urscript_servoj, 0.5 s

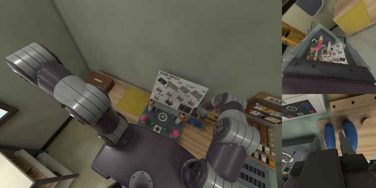R joints 4 65 31 63 0 20 -3, 484 -214 102, 0 0 -100, 0 -100 0, 56. L joints 85 13 38 103 22 49 -158, 145 436 353, 25 -37 -90, 82 57 -1, 94. Torso joints 910. Base. Camera 3 33 991, 47 24 -85, 45 -89 0
servoj([0.0616, 1.1381, 0.5462, 1.1061, -0.0015, 0.3479, -0.0561]) # right
rq_move(103) # right
servoj([1.4857, 0.2221, 0.6661, 1.8016, 0.3804, 0.8566, -2.7549]) # left
rq_move(0) # left
set_torso([0.910])
set_base([0.000, 0.000, 0.0000])

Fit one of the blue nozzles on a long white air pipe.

servoj([0.0620, 1.3376, 0.5015, 0.9557, -0.0015, 0.3410, -0.0566]) # right
set_base([0.000, 0.000, 0.0001])
